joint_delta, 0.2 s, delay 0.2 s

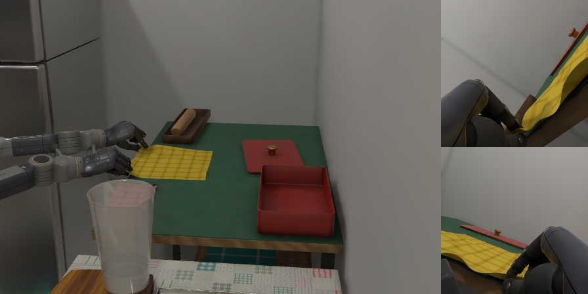R joints -21 10 -18 82 -76 -29 98, 566 54 14, 71 32 -63, 69 -12 71, 0, tips 15 41 125, 16 56 126, 6 43 74, -10 40 66, -21 39 59. L joints -3 9 0 83 -74 -20 55, 633 252 15, 68 40 -61, -69 8 -72, 0, tips 15 -39 125, 17 -51 126, 6 -43 71, -10 -40 63, -21 -40 57. Torso joints 512. Base. Camera 500 -1440 590, 21 92 -32, 98 -22 0

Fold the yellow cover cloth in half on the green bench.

R495496498525533488460501t500505500i501492499m500500500r500500500l501500500 L507491498530570502427501t502484495i502514494m500500495r500499495l500499498 B500500500
